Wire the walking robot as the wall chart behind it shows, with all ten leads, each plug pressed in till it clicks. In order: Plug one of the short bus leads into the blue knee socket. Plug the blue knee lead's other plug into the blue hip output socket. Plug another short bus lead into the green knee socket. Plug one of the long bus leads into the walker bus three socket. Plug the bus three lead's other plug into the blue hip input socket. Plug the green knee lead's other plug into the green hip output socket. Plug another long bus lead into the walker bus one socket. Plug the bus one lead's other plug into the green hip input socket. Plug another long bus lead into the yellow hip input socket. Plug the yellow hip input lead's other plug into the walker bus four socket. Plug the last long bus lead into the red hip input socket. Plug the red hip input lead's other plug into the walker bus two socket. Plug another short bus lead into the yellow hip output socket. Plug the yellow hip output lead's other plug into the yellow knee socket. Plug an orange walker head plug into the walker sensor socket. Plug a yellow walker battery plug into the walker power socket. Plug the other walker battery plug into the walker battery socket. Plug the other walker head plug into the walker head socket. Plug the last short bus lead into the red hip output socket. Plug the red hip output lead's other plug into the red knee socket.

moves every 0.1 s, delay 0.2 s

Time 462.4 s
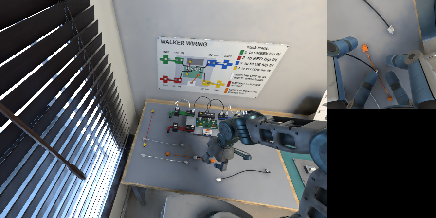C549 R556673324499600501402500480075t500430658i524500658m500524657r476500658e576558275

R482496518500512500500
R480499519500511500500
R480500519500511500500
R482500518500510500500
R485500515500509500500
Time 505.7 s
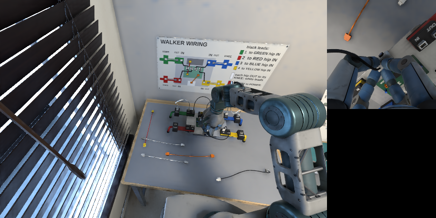C549 R561678367500600499515501599009t500482658i513500659m500510656r486500659e574575307

Ri494500497m500506502r507500497
Ri491500497m500509504r511500496
Ri489500496m500513505r512500495
Ri488500495m500514506r514500493
Rt500502500i492500496m500508504r508500496
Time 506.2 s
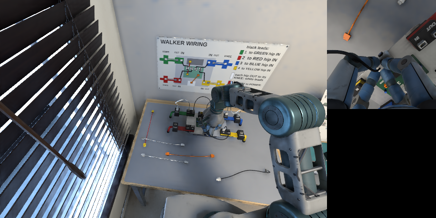C549 R561678367500600499515501599009t500482658i514500660m500510656r486500660e574575308

Rt500506500i495500498m500503502r505500498
hold
Rt500506496i486500493m500495498r514500493
Rt500515491i472500484m500482490r529500484
Rt500523485i461500473m500471480r540500473
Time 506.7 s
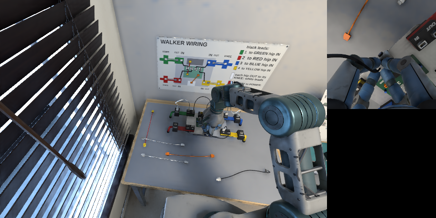C549 R561678367500600499515501599005t500485659i514500660m500510656r486500660e574575308

Rt500524485i459500470m500469477r541500470
R500501501
hold
R500497500
R500493499
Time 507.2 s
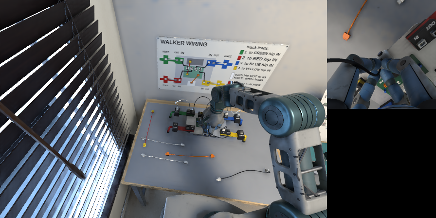C549 R561678367500600500515500599002t500487657i512500659m500508655r487500660e574575308

R500489499
R500488500
R500492501
hold
hold
